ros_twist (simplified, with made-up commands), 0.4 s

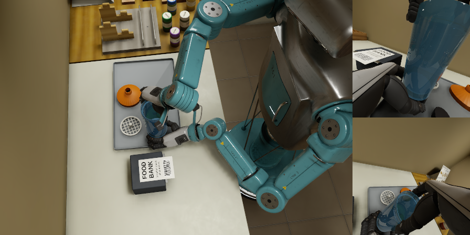R 560 29 193, 1 0 -100, 58 -82 0, 82, tips 15 0 125, 22 97 127, 4 95 126. L 557 33 33, 52 -64 -57, -78 -63 0, 67, tips 15 -7 124, 21 -88 125, 4 -90 125. Base. Camera 563 512 1119, -7 -43 -90, -99 15 0

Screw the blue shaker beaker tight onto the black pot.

right_twist: {linear: {x: 0.001, y: 0.000, z: 0.000}, angular: {x: 0.00, y: -0.01, z: -0.03}}
right_gripper: {position: 0.084}
right_thumb: {thumb_x: -0.004, thumb_y: -0.098, thumb_z: 0.006}
right_index: {index_x: 0.004, index_y: 0.059, index_z: -0.005}
right_middle: {middle_x: -0.001, middle_y: 0.036, middle_z: 0.001}
left_twist: {linear: {x: 0.000, y: 0.000, z: 0.000}, angular: {x: 0.00, y: 0.00, z: 0.00}}
left_gripper: {position: 0.052}
left_thumb: {thumb_x: 0.000, thumb_y: 0.000, thumb_z: 0.000}
left_index: {index_x: 0.000, index_y: 0.000, index_z: 0.000}
left_middle: {middle_x: 0.000, middle_y: 0.000, middle_z: 0.000}
cmd_vel: {linear: {x: 0.000, y: 0.000}, angular: {z: 0.000}}
